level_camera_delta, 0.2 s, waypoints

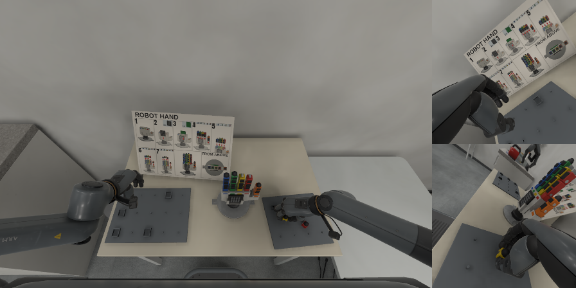R 273 761 222, 0 100 -1, -96 0 29, 18, tips 17 31 123, 25 66 124, 6 66 124, -13 41 63. L -275 622 271, 0 100 0, -1 0 -100, 33, tips 17 -22 123, 26 -71 125, 6 -71 125, -13 -41 67. Base. Head 0 53. Camera 800, 0 79 61, 100 0 0

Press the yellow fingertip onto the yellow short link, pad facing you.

R460410520500542500486t501510497i500494498m500494498r500500496 L500500500500500500501t499501500i500500500m500500500r500500499 B500500500 E501498
